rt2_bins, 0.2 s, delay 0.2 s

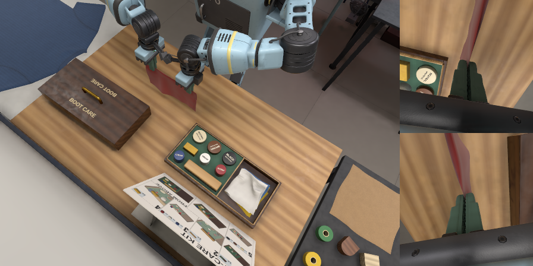R 456 -83 164, 1 0 -100, 100 0 1, 2. L 459 98 166, 0 1 -100, -100 1 0, 2. Base. Camera 919 404 969, -37 -19 -91, -57 82 6

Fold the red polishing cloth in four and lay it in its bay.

0 128 128 128 128 128 128 255 128 128 128 128 128 128 243 128 154 128
